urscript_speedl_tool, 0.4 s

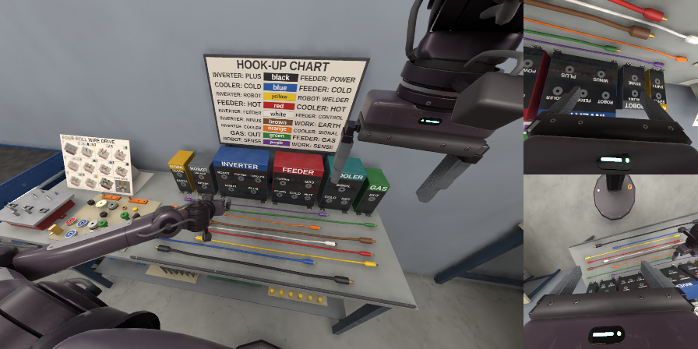R 175 181 188, 0 100 0, -95 0 32, 110. L -190 548 457, -3 62 78, -100 -1 -3, 110. Base. Camera 1609, 0 66 75, 100 0 0

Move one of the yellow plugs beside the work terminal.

speedl(in_tool([0.000, 0.000, 0.000, 0.00, 0.00, 0.00]), a=5) # right
rq_move(0) # right
speedl(in_tool([0.024, 0.083, -0.030, -0.72, 0.02, -0.70]), a=5) # left
rq_move(0) # left
set_base([0.000, 0.000, 0.000])
